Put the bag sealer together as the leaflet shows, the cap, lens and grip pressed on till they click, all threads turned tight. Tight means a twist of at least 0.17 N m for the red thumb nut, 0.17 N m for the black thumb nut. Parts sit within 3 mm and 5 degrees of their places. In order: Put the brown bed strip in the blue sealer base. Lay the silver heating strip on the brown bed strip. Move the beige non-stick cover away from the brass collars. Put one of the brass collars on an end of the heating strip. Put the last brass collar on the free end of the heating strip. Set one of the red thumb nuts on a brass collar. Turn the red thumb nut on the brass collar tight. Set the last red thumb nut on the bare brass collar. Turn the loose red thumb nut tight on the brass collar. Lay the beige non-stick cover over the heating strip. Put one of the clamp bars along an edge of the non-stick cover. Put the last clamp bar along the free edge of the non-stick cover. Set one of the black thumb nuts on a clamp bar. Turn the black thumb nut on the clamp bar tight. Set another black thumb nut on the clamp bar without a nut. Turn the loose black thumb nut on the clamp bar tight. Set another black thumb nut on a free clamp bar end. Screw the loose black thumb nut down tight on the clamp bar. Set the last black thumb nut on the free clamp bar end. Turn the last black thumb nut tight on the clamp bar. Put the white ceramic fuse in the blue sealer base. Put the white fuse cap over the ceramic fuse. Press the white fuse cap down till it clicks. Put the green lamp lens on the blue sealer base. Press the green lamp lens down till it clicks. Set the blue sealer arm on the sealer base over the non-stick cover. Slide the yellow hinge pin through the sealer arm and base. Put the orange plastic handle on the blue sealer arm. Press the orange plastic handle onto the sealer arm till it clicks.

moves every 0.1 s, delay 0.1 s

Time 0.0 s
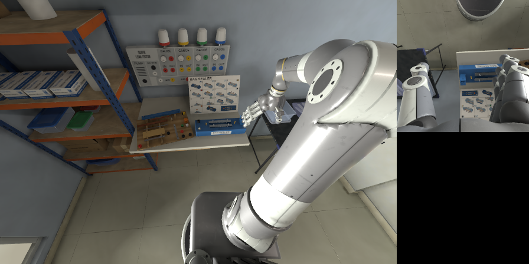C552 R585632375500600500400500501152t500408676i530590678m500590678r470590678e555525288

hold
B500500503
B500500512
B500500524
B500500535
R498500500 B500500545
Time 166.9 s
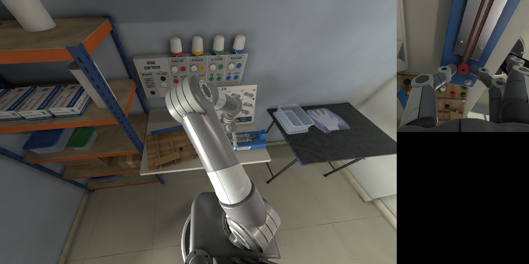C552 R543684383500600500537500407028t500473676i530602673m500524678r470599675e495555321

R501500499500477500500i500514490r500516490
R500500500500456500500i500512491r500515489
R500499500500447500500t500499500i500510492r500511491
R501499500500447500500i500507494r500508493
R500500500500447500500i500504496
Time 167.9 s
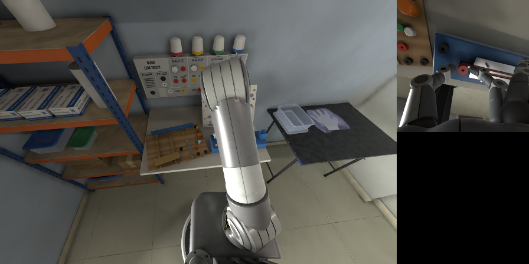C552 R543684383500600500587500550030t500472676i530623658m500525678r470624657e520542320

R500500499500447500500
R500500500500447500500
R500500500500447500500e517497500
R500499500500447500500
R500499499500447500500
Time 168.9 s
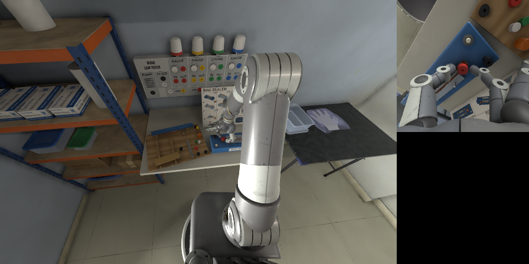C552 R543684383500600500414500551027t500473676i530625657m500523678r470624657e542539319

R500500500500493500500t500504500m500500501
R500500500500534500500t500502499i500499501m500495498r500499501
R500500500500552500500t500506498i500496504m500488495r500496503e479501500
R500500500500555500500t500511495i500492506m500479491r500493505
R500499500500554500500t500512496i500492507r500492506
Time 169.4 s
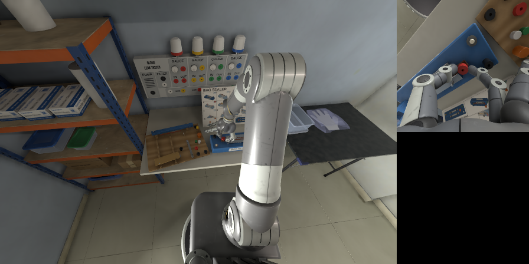C552 R543684383500600500432500574019t500477675i530623659m500519677r470622659e536539319

R500499499500553500500t500513496i500492506m500481493r500492506
R500499499500553500500i500492506r500493505
R500499499500553500500i500492506r500492505
R500499500500553500500i500497502m500480492r500493505
R500499500500553500500r500494504
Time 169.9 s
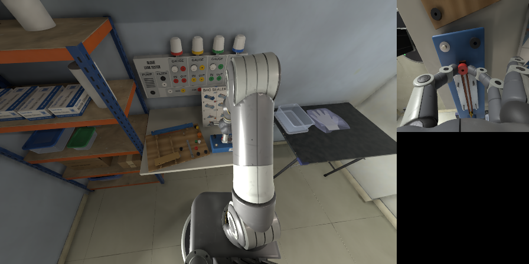C552 R543684383500600500529500596018t500478675i530608671m500519677r470610667e526541319

R500499500500553500500r500494504
R500499500500553500500i500499501m500481492r500493504e474507501
R500499500500553500500t500511496i500497501m500481493r500493504
R499499500500553499500i500498501m500482493r500494504
R500499500500553500500i500498501r500494503
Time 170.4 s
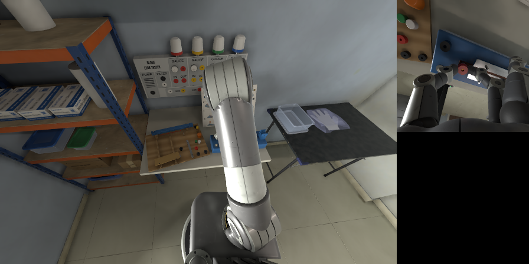C552 R543684383500600500597500523018t500478675i530605672m500519677r470601673e513545320

R500500500500553500500i500495502r500494503
R500500500500553500500t500510496i500495502m500483494r500496502
R500499500500554500500t500508497i500498501m500487495r500499501
R500499500500553500500t500503499i500503499m500496499r500501499
R500500500500545500500t500499500i500504498m500501500r500502499
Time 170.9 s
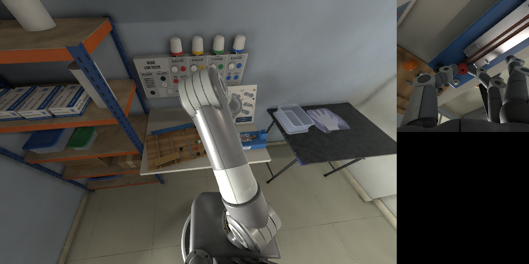C552 R543684383500600500568500427018t500478675i530602673m500519678r470595676e499552320

R500500500500507500500t500498500m500502500
R500500500500466500500t500496500m500503500
R501500500500449500500t500496500
R501499500500446500500m500502499
R499499500500446500500i500506497m500502500r500508496
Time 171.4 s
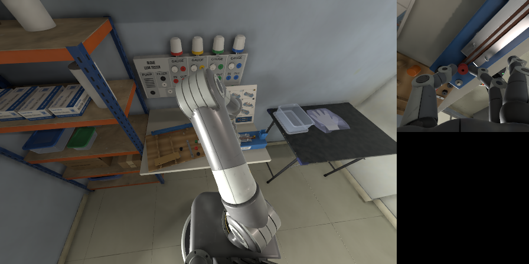C552 R543684383500600500587500450026t500474675i530605671m500523678r470597675e506548320

R500500500500446500500i500512492m500502500r500516491
R501500500500447500500t500499500i500513490r500519488
R500499500500447500500i500511491m500501500r500516489
R500500499500447500500i500511491m500501500r500512491
R500500500500447500500r500508494
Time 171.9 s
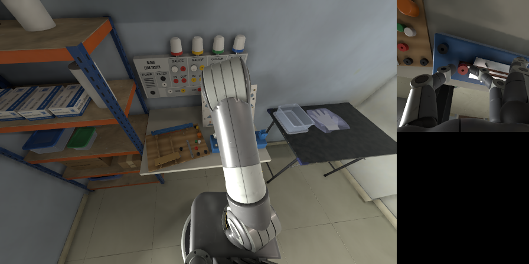C552 R543684383500600500586500550029t500472675i530617664m500525678r470618663e520542319

R500500500500447500500i500505496r500505496
R500499500500447500500i500502498
R500500499499447500500i500501499
R501500500499447500500e517498501
R501500500500447501500i500501499
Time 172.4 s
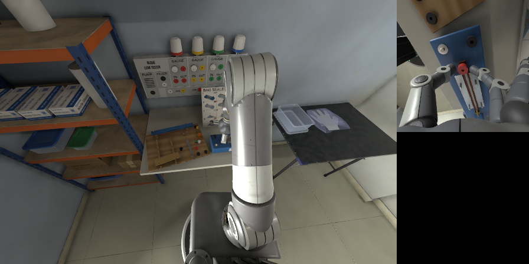C552 R543684383501600500500500600030t500472675i530624658m500526678r470625657e531540319

R500500500500447501500
R500500500500447500500
R500500500500447500500t500503500m500496500
R500500500500447500500t500504500
R501499500500455500500m500495500
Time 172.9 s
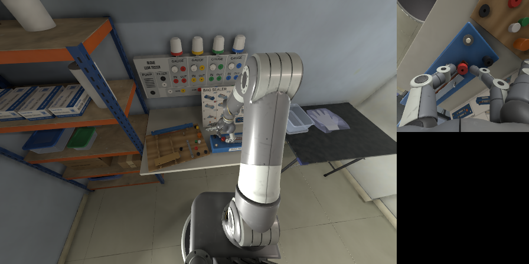C552 R543684383500600500414500550028t500473675i530625657m500524678r470625657e542539319

R500499500500494500500t500504500m500496500
R499500500500535500500i500499501m500495499
R499500500500551500500t500506498i500494505m500488496r500496503e479501501
R500500500500554500500t500511495i500493506m500481492r500493506
R500500500500554500500t500513495i500492506m500481492r500492506
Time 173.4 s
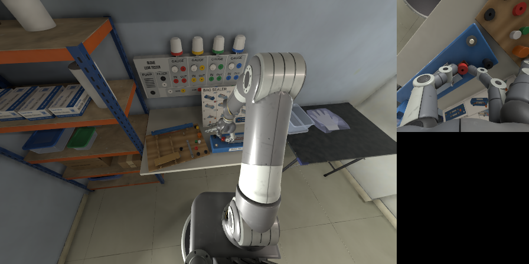C552 R543684383500600500432500573019t500477675i530622660m500519678r470622659e536540319

R500500500500553500500t500514495i500492506m500480492r500492506
R500499500500553500500i500492506r500492506
R500499500500553500500i500492505r500492505
R500499500500554500500i500492505r500492505
R500499500500553500500i500492505r500492505
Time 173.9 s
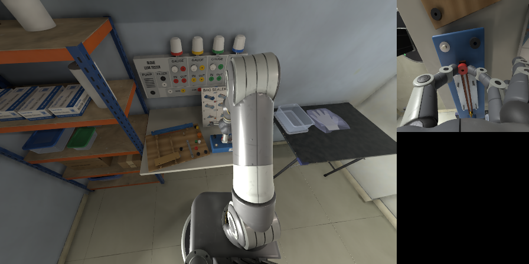C552 R543684383500600500530500596017t500478675i530609669m500519677r470610668e526541319

R500499500500553500500i500492505r500492505
R500499500500553500500i500492505r500492505e475506500
R500499500500553500500
R500499500500553499500
R500499500500553500500
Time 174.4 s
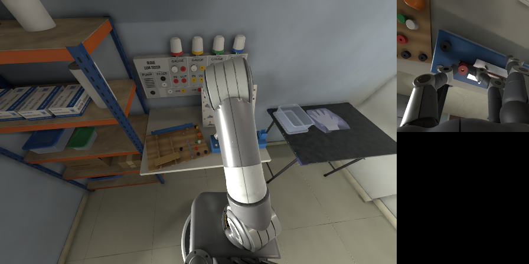C552 R543684383500600500597500523017t500478675i530599675m500519677r470599675e513545320

R500500500500553500500
R500499500500553500500
R500499500500553500500t500510497m500485495
R500500500500553500500t500503499m500494498
R500499500500550500500t500499500m500501500
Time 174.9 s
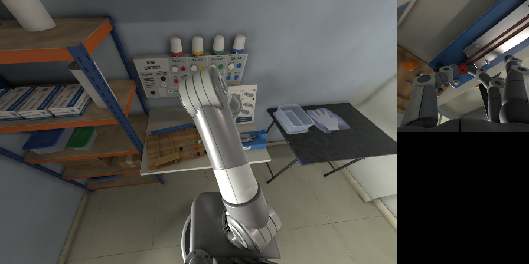C552 R543684383500600500569500427018t500478675i530598675m500520678r470599675e500552320

R500499500500530500500t500498500m500502500
R500500500500509500500t500497500m500503500
R500500500500501500500t500496500
Rt500497500
Ri500508496m500502500r500507496
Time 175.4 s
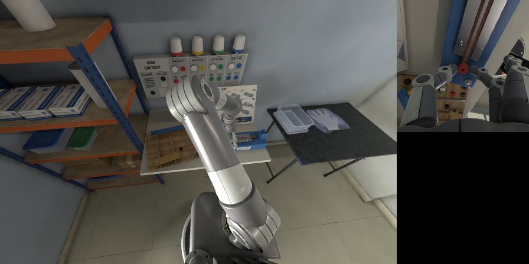C552 R543684383500600500537500407026t500474675i530598675m500523678r470599675e496555320

R500500499500496500500
R501500499500477500500i500511493r500512493
R501500500500456500500t500499500i500509494m500501500r500514490
R501500500500447500500i500509493m500501500r500513490
R500500500500447500500i500510492r500512491
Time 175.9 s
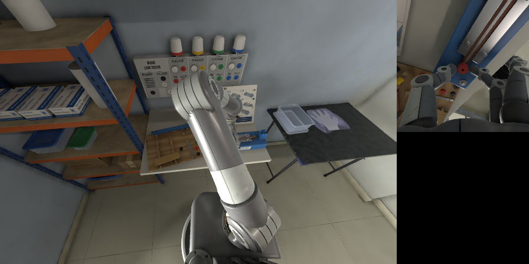C552 R543684383500600500574500433029t500473675i530611668m500525678r470613666e504549320

R499500500500447500500i500510492r500509493
R500499500500447500500t500499500i500509492
R501499500500447500500i500506495r500502498
R500500500500447500500r500503497
R500500500500447500500r500504496
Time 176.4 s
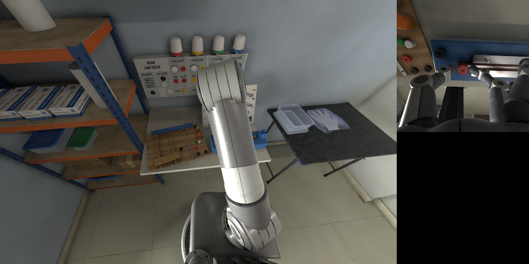C552 R543684383500600500595500531030t500472676i530624658m500526678r470621660e518543320

R500499500500447500500
R500500499500447500500r500504496e518495499
R500500499500447500500r500505496
R500500500499447500500
R501500500499447500500r500503497
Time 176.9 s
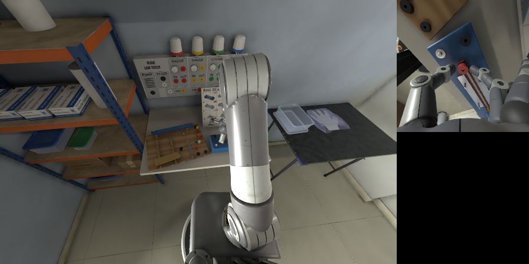C552 R543684383501600500521500598031t500472676i530625657m500526678r470624658e529540319

R500500500500447501500
R500500500500447501500
R501500500500448500500
R500500500500447500500t500503500m500496500
R500499500500447500500t500504500m500495500
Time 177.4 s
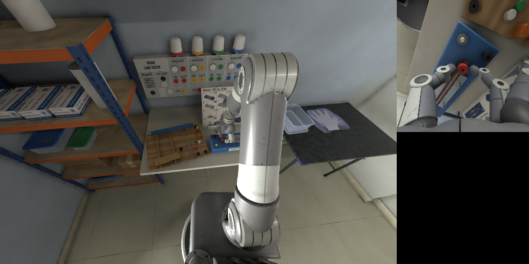C552 R543684383500600500426500568030t500472676i530625657m500526678r470625656e540539319

R501499500500455500500t500504500m500495500
R500500500500493500500t500504500
R499501500500534500500t500501500m500497499r500499501e485500501
R499500500500552500500t500504499i500496503m500490497r500495504
R500500500500554500500t500509496i500493506m500483493r500493506
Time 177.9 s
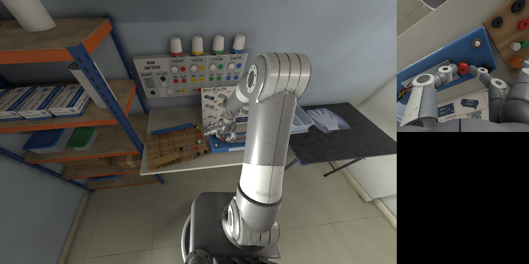C552 R543684383500600500418500557022t500476676i530624657m500521678r470625657e539539319

R501500500500554500500t500513495i500493506m500479491r500493506
R501499500500554500500i500492506r500492506
R500499499500553500500t500513496i500492506m500480492r500492506
R500499499500553500500i500492506r500492506
R500499499500553500500i500492505r500492505
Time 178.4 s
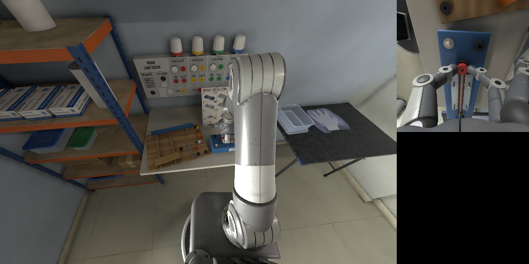C552 R543684383500600500509500600018t500477675i530613666m500519677r470613666e529541319

R500499500500553500500i500492505r500492505e476505500
R500499500500553500500i500493504m500479492r500492505
R500499500500553500500i500492504r500492505
R500499500500553500500r500493504
R500499500500553500500i500494503
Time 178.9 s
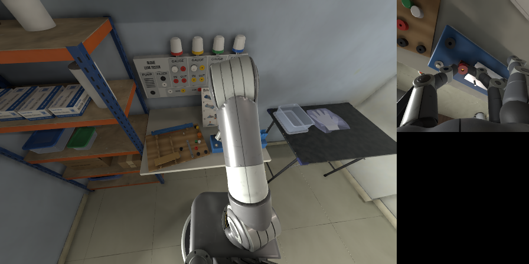C552 R543684383500600500591500542018t500477675i530601673m500519678r470601674e516544320

R499499500500553500500i500494502m500481492
R499499500500553500500
R500499500500553499500t500511496m500482493r500498500
R500500500500554499500t500508497m500486495r500499500
R500499500500554500500t500503499i500501500m500495498
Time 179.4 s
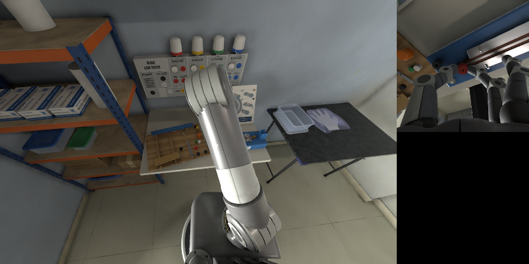C552 R543684383500600500582500443019t500477675i530594676m500520678r470597675e502550320

R500499500500546500500t500499500m500501500r500502500
R500500500500507500500t500498500m500501500
R499500500500466500500t500496500m500503500
R501500500500449500500t500496500
R501500500500446500500t500498500m500502499
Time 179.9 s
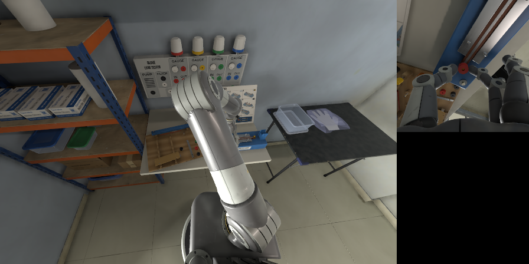C552 R543684383500600500574500433025t500475675i530595676m500523678r470599675e504549320

R500500499500446500500t500499500i500510495m500502500r500508495
R500500499500446500500t500499500i500519489m500502500r500513492
R500499500500447500500i500520488r500514491e521491500
R500499500499447500500i500518488r500514490
R500500500499447500500t500499500i500511492r500513490
